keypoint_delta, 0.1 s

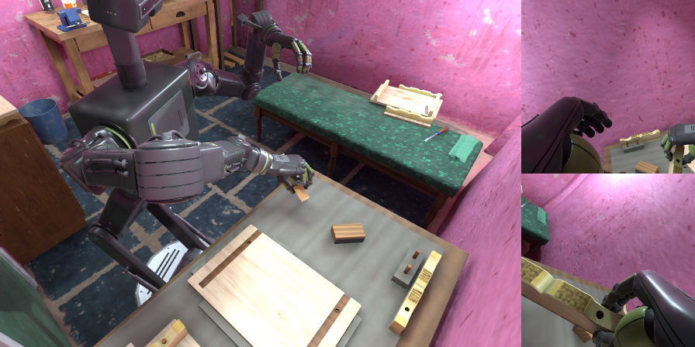R 110 612 591, 40 91 -8, 89 -37 28, 19, tips 15 27 125, 23 61 125, 6 61 124, -10 44 56, -22 42 51. L 86 402 846, 12 72 -69, -70 55 45, 63, tips 15 -8 124, 21 -85 126, 4 -86 125, -12 -86 122, -27 -88 109. Base. Camera 797, 0 69 72, 100 -1 0

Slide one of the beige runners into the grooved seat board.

R502485496525490505495501503t502530489i498486494m500490495r500499500l500500500 L492501468501518532492516505t500500500i500500500m500500500r500501500 B500500500
